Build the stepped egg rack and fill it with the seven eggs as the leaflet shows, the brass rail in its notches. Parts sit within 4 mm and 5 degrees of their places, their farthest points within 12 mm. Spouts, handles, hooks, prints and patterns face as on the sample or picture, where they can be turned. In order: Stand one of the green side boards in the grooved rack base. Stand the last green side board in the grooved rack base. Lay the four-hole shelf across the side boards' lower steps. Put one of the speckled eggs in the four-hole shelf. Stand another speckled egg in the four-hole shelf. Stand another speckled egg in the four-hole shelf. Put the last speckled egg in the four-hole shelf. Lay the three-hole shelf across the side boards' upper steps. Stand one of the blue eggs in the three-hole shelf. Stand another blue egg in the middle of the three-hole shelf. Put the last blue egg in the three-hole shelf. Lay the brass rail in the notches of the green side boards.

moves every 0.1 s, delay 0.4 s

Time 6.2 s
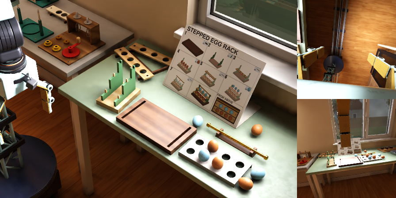C539 R400755528500600500433500426176e370571585

hold
B501500503
B503500510
B506500521
B509500532
B512499542
B515498550
B517498558
B519498565
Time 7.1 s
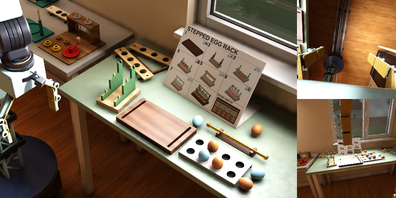C539 R408755531500600500436500423176e374571586

B520497571
B520495575
B520493578
B520492580
B519492581
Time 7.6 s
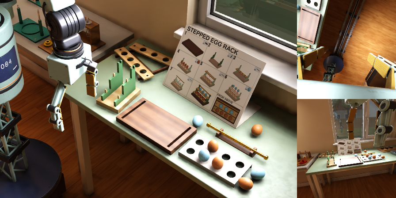C539 R443755547500600500454500411176e397571593

B518491579
B516491575
B514491571
B511491566
B509492559
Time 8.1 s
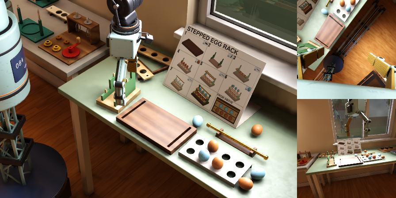C539 R483755579499600499483499402176e425571610

B508493551
B506494542
B504495532
B503497522
B502498512
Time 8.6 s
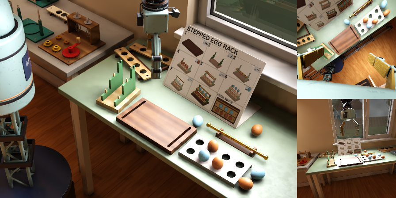C539 R505755613499600499508499400176e443571630

hold
hold
hold
hold
hold
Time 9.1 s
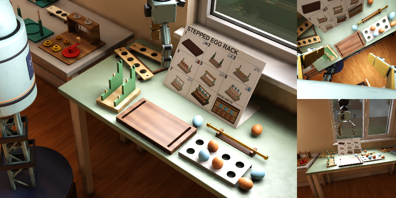C539 R511755627500600499517499401176e447571639

R497498503500499500460
R493496507500498500460
R488493512500494500460
R484491516500490500460
R481488519500487500460
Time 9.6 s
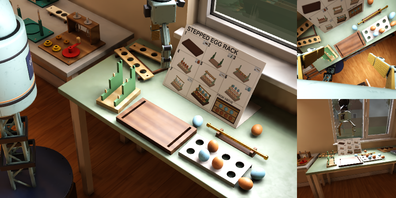C539 R511755626500600500517500401176e447571638

R477487521500484501460
R476487523500483501460
R477487523501483501460
R477486523501483501460
R476486522501483501460
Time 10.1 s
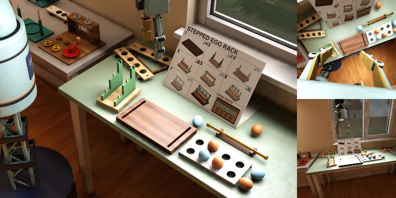C539 R503750635501600499533499406113e441566643

R476486523501483501471
R477487522501483502500
R479488521501484502500
R481489519501486502500
R483490516501489502500
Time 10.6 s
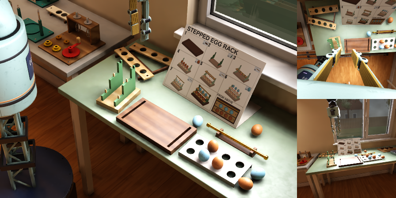C539 R490742648501600499562498422041e428558651

R487492514501492501500
R490495510501496501500
R493496506
R497498503
hold
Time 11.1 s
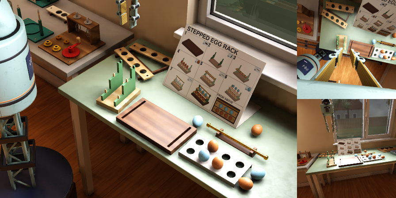C539 R480736658501600499580499440034e417552658

hold
hold
R500501500
R500505500e501504500
R500509500e500509500
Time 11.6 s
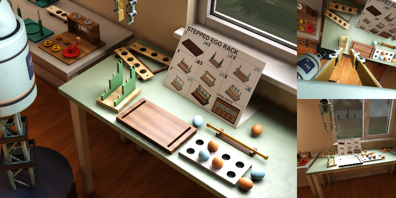C539 R477735661500600500582500442034e414551659

R500513500e499514500
R500517500e499518500
R500522500e501521500
R500525500e503522500
R500525500e504522500
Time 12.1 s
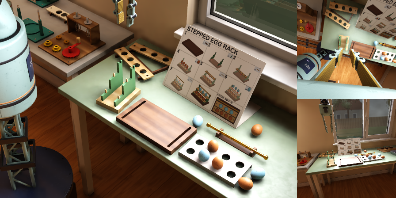C539 R477738661500600500582500442034e414553659

R500522500e501521500
R500519500e499520500
R500519500e499519500
R500521500e500520500
R500520500e499520500
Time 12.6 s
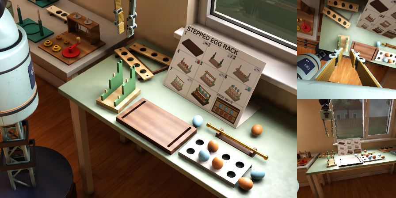C539 R477750661500600500581500442034e416564659

R500520500e500520500
R500519500e500520500
R501520500e499520500
R500520500e499521500
R500520500e499520500
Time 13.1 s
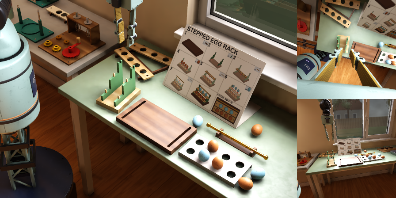C539 R477761661500600500581500442033e416575659

R500521500e500520500
R500520500e499520500
R500520500e499521500
R500520500e499521500
R500520500e499521500
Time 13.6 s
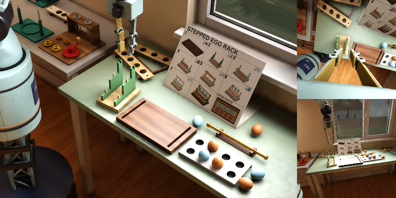C539 R477772661500600500581500442034e416586659

R500521500e500521500
R500521500e501521500
R500521500e500520500
R500520500e500520500
R500519500e499520500
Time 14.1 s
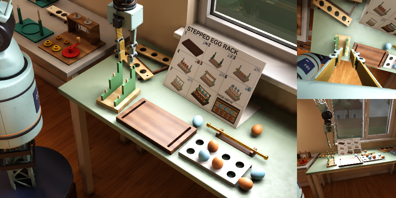C539 R477784661500600500581500442034e415597659

R500519500e498520500
R500517500e496519500
R500513500e494517500
R500509500e496511500
hold
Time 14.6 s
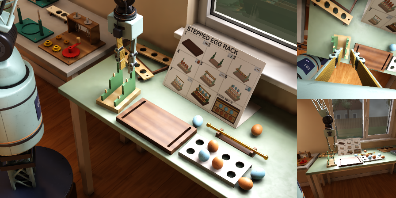C539 R477795661500600500581500442034e416609659

hold
hold
hold
hold
R499506500500499500500
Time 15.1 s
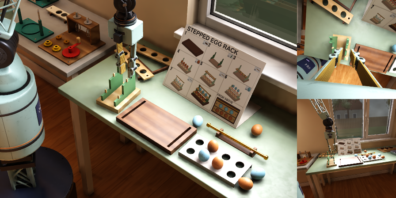C539 R477799661500600500581500442034e413616659

R499513501
R499524501
R500532501
R500533500
R499528500
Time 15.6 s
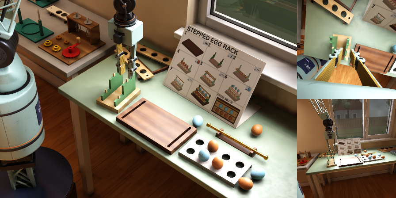C539 R477801661500600500582500443034e415616659

R499519500
R501512500
R500505500
hold
hold
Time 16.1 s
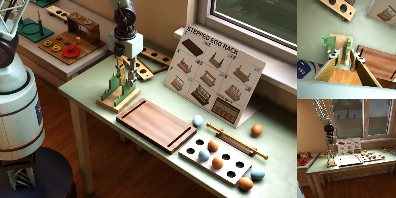C539 R477817661499600500582501443034e429623659

hold
R500500500500500500467
hold
hold
hold
hold
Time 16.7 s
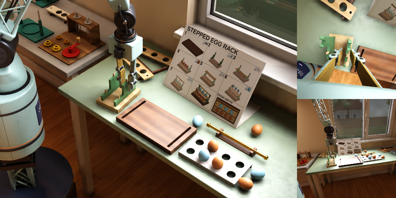C539 R477819661500600500582500443034e432625660

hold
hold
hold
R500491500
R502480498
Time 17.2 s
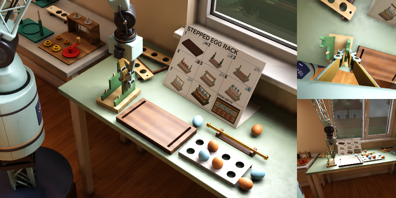C539 R477819661500600500582500443009e432625660

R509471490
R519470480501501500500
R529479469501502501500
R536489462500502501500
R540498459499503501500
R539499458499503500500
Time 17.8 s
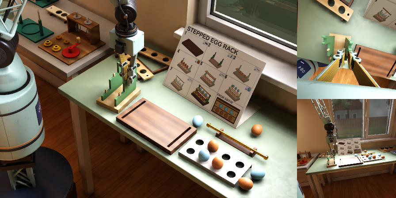C539 R480810658500600500582500443011e425621658

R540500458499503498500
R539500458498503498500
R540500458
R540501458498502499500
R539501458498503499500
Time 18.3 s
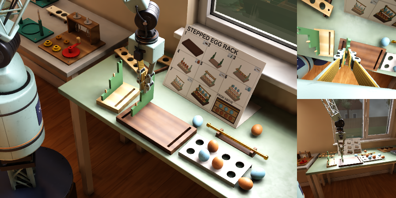C539 R499805637498600503579503439009e430624646

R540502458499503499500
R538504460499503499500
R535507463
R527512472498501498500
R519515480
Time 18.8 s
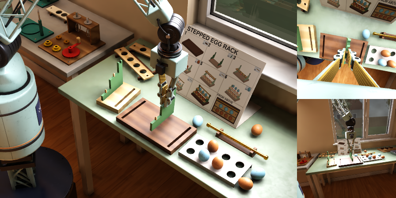C539 R519804614497600502576504435009e442633634

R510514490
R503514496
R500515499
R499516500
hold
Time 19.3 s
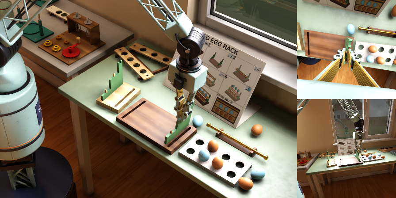C539 R533808599497600503574505433010e453644623

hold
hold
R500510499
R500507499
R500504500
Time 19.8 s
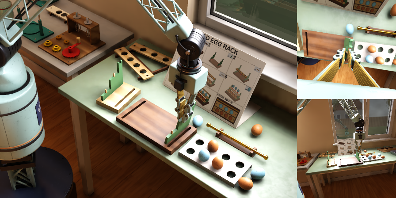C539 R534809598497600503574504433010e453645623

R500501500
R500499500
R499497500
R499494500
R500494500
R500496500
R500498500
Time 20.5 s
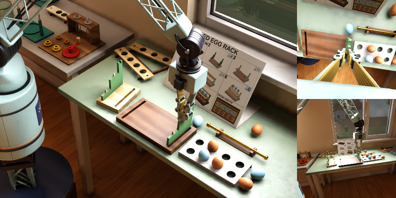C539 R534808598498600502574502433009e453644623

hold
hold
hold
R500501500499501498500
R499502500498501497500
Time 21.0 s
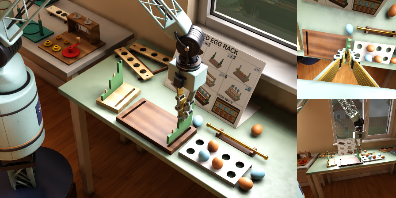C539 R533806598498600501574502433009e451642624

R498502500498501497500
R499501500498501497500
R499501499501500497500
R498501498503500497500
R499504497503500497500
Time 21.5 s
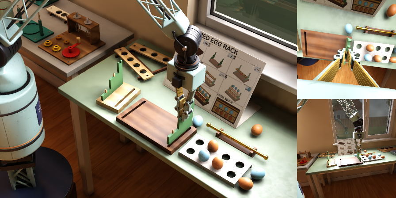C539 R533807598501600499574499433009e451642624

R499506498
R498505498501500500500
R498504498
R499505499498500501500
R501508501496500503500
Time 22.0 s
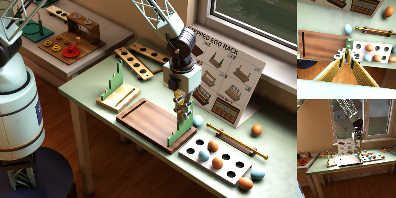C539 R533808597506600501573496432009e448640623

R502511502495500504500
R502512502496500503500
R501514502
R501517502
R501519502
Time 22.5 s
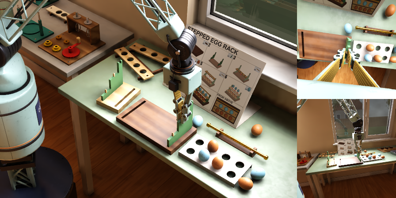C539 R533809597504600500573497432009e449641623

R502519502
hold
hold
hold
R501504501501500500500
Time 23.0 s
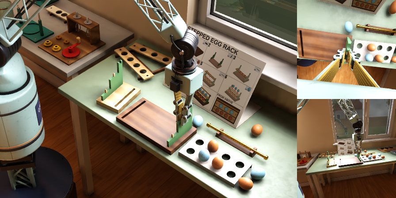C539 R532812597502600498574497432010e452643624

R500497500501499501500
R500495500500499501500
R500493499
R500495499499500500500
R499497498
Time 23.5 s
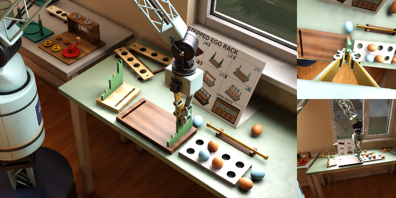C539 R532813597501600498574498432009e452643624

hold
hold
R500498500499499501500
hold
hold
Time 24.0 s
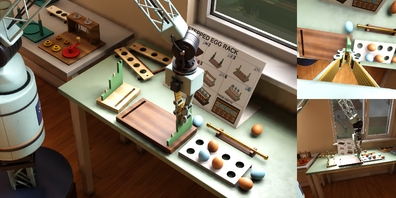C539 R532811597501600498574498432009e452643624

R500503499
R500506499500500501500
R500505498
R499502498500499500500
R498502497
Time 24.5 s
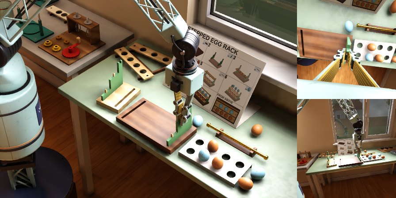C539 R532811596501600498574498432009e452643624

R497503497
R498504498
R499505499497500502500
R500507500496500504500
R501509501496499504500
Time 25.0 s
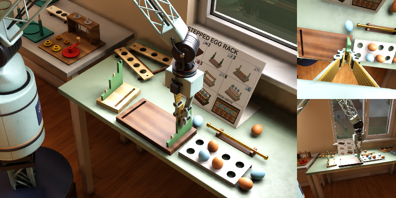C539 R532813596501600499574499432009e453644623

R500508500497499502500
hold
hold
hold
R500504500499500501500
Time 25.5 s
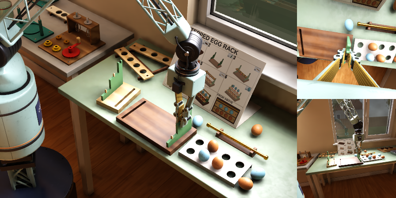C539 R532813596497600496573499432009e455645624

R501501501498500501500
R501500502497499502500
R502499502497499503500
R502498502496500503500
R502497502496500503500
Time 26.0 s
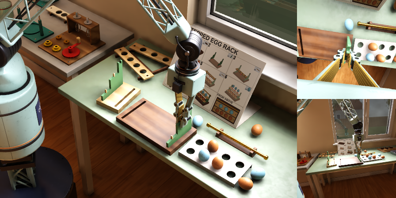C539 R532814596497600495573499432009e455645625

hold
hold
hold
R500502500499500502500
R501506500498500503500
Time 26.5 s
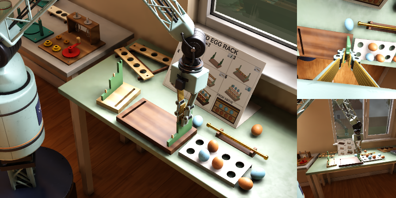C539 R533813597493599490574499432009e457647627

R502509501497500503500
R502511502496500503500
R501513502
R500513501
R499510500
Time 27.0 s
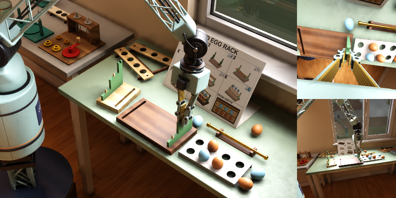C539 R533814597490599489574500432009e459648628

hold
hold
R500505499
R500500500
R499499500
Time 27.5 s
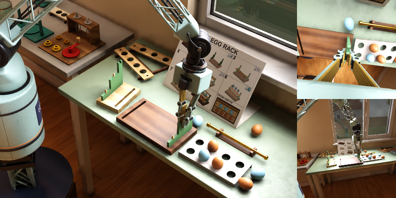C539 R534816598488598486574499432009e462651630

hold
hold
R500499500
hold
hold
R500500500
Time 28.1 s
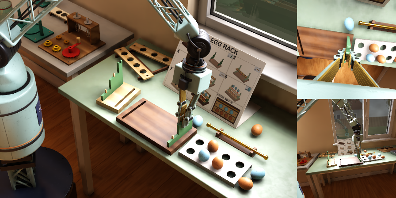C539 R534816598488598486574499432009e462650630

R500501500500500500515
hold
hold
hold
hold
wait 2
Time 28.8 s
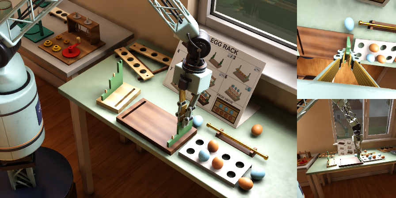C539 R534816598488598486574499432009e462650630

hold
R500494500
R500487500
R500475500
R499466501
R495456504501499500500
R490453510
